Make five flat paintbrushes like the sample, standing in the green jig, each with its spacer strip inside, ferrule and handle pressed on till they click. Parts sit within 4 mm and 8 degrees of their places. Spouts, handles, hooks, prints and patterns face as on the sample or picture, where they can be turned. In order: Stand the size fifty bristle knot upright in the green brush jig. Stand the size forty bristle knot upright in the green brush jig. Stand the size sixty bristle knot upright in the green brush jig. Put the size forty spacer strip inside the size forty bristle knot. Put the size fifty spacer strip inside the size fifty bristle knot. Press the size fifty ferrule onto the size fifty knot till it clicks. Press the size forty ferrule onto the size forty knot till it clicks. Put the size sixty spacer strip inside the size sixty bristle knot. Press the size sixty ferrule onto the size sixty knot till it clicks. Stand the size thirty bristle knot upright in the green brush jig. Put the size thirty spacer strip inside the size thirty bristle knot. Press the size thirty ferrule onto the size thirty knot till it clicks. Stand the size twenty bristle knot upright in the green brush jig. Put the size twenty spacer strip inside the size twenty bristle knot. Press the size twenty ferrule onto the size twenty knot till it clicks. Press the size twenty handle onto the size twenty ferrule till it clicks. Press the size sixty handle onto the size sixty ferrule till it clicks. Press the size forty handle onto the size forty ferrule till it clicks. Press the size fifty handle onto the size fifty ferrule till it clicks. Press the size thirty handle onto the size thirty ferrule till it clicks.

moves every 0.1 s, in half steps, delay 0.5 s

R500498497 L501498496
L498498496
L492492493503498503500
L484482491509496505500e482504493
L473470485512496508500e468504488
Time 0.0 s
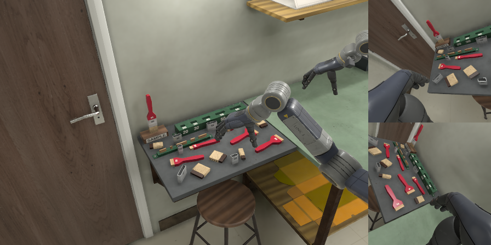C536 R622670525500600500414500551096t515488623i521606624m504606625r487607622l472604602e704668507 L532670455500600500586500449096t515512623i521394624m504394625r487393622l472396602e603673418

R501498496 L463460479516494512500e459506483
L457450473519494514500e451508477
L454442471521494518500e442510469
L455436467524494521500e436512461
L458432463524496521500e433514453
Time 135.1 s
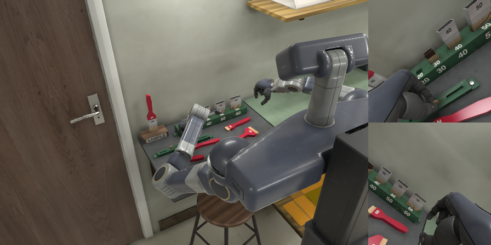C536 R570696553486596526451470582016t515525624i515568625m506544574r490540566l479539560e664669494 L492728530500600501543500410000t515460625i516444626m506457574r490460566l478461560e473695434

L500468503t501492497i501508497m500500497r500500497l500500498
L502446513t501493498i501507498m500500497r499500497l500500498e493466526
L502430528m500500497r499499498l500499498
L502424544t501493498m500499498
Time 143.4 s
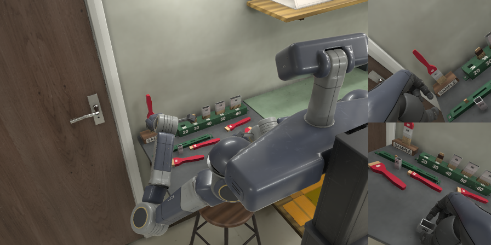C536 R536727495476597489458500591012t515528624i515565625m506544574r490540566l479539560e633688502 L462696501489596528533530410007t515469624i515437625m507456574r490459566l479461559e460696398

Rt500506498i501494498m500500498r500500498l500500499
R501498498t501510497i502491497m500500497r500500497l500500497
R501490498m500500497e496490507
R500478500i501491497m500500497r500500497l501500497
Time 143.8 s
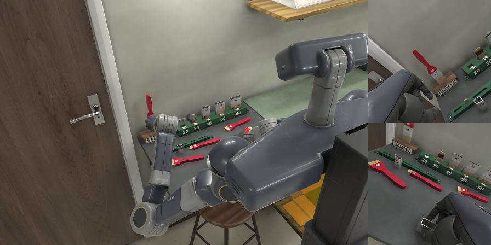C536 R536727495476597489458500591005t515532624i515561626m506544574r490540566l479539560e633689502 L462696501489596528533530410007t515469624i515437625m507456574r490459566l479461559e460696398

R498462506m500500497r500500497
R490446515m500500497r500500497l501501498 L501498498
R477438533i501492498m500500497r500500497l500500498e475464523
R466438552e472456526
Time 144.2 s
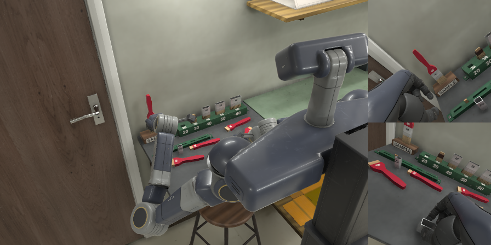C536 R536727495476597489458500591004t515533624i516559625m506544573r490540565l479539559e633689502 L462696501489596528533530410007t515469624i515437625m507456574r490459566l479461559e460696398

R457444566t501508498m500500497r500501497l500500498e468460522
R450454573m500500497l500501498e466466518
R449462578500498500500m500500497e463468516
R449470580m500501497r499501498l500501499e460470513
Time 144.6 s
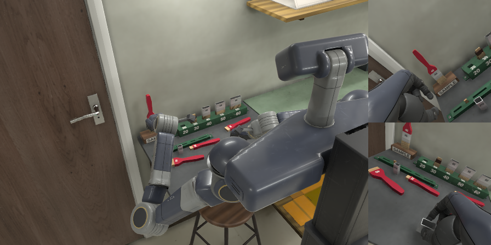C536 R534717498476597489458500591004t515533624i516559625m507544569r490540561l479540555e629682507 L462696501489595528533530410007t515469624i515437625m507456574r490459566l479461559e460696398

R446476581e455476509
R445482582e452478506
R447488583r500502499l500501499e449478504
R445492585502500501500e445480500
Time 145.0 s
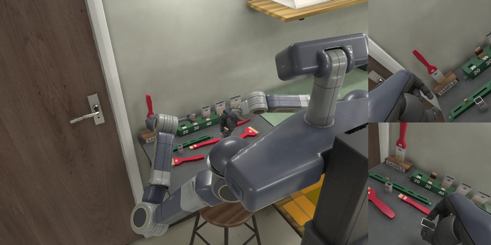C536 R525707511477597489458500591004t515533624i516559626m507544565r491541558l479540553e623676510 L462696501489596528533530410007t515469624i515437625m507456574r490459566l479461559e460696398

R445498585e436486495
R448502582e431486491
R454510572e434486488
R465516557
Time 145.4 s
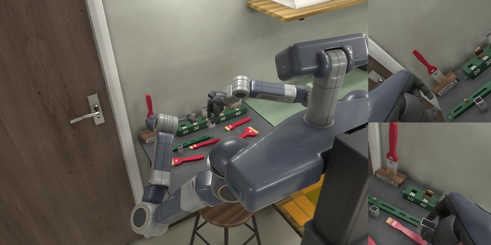C536 R512702530477597488457501590004t515533624i516559626m507545563r490542556l478541552e613669513 L462696501489595528533530410007t515469624i515437625m507456574r490459566l479461559e460697398

R481518534
R494516513503500500500
R502510504
hold
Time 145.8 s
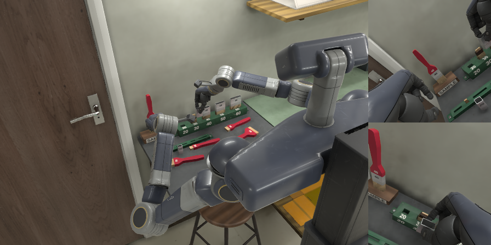C536 R500701549477597488457501590004t515533624i516559626m507545563r490543556l478542551e599665512 L462696501489595528533530410007t515469624i515437625m507456574r490459566l479461559e460696398

hold
hold
R504500498503502503500
R504504498503504505500
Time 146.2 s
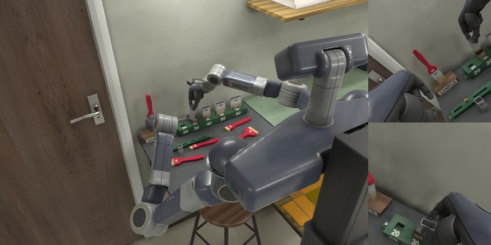C536 R494705557477597489457500590004t515533624i516559626m507545563r490543556l478542551e591664509 L462696501489596528533530410007t515469624i515437625m507456574r490459566l479461559e460696398

R504512498
R504518498
R501518498
R501514498
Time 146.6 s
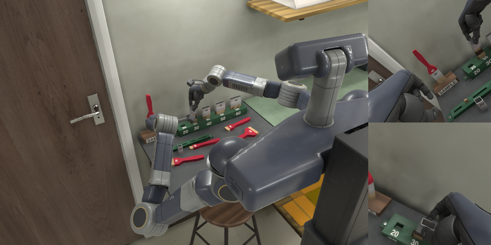C536 R494705558476597490458499591004t515533624i516559626m507545563r490543556l478542551e591665510 L462696501489596528533530410007t515469624i515437625m507456574r490459566l479461559e460696398

R503512497
R504514498
R503514500
R503512500
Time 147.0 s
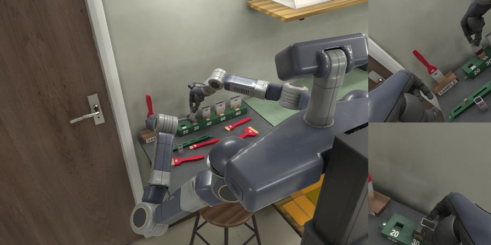C536 R494708558475596491459498591004t515533624i516559626m507545563r490543556l478542551e592667510 L462696501489596528533530410007t515469624i515437625m507456574r490459566l479461559e460696398

R503508497
hold
hold
hold
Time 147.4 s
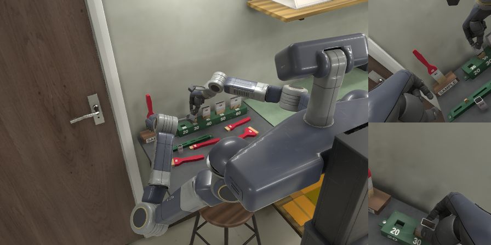C536 R494711558475596491459498591004t515533624i516559626m507545563r490543556l478542551e592669509 L462696501489596528533530410007t515469624i515437625m507456574r490459566l479461559e460696398

R501508498t502516495i503484494m500499502r500499501l501499501
R503514500t503527489i505474488r500499502
R504524498t504533485i506468483m500500501r500500501l500500501
R504534498m500501499l500501500
R504538498t504533485i506468483r500501499
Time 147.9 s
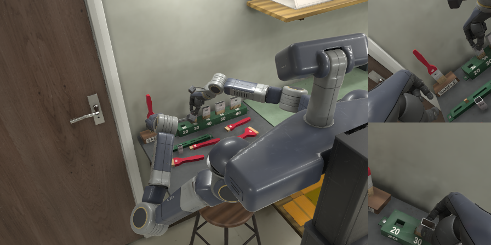C536 R494713558475596491458498591004t515533624i516559626m507545563r490543556l478542551e592669509 L462696501489595528533530410007t515469624i515437625m507456574r490459566l479461559e460696398

R504540498l500500499
R503540500
hold
R504540498
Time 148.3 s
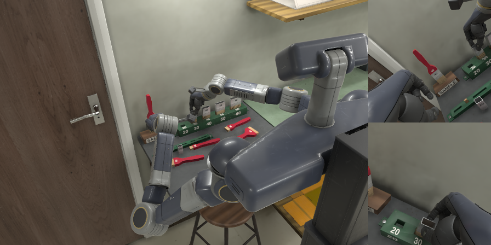C536 R494713558474596491458497591002t516535624i516558625m507544564r490542557l478541552e592670509 L462696501489595528533530410007t515469624i515437625m507456574r490459566l479461559e460696398

hold
R504538498
R504530498e497500500
R504520498t502525489i504475488
